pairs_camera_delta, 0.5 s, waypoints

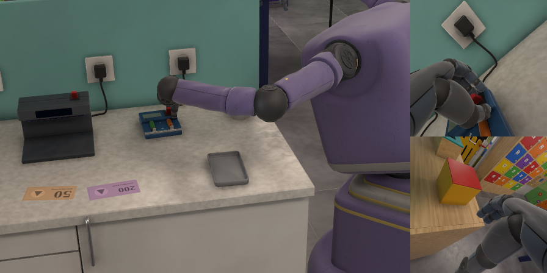R 219 -434 2255, 3 89 46, -82 -24 52, 83, tips 17 -11 104, 26 92 107, 7 92 107. L -97 -76 2055, 0 71 71, 17 70 -69, 22, tips 18 -26 104, 26 -64 106, 7 -64 106. Camera 915, -3 -89 -46

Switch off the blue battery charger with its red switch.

R: position x=+0 y=+0 z=+0 | L: position x=-10 y=-24 z=-20 rotation rx=-1.4 ry=-2.4 rz=-2.9 grip=+21 thumb thumb_x=+0 thumb_y=+17 thumb_z=+1 index index_x=+0 index_y=-11 index_z=+0 middle middle_x=+0 middle_y=-12 middle_z=+0
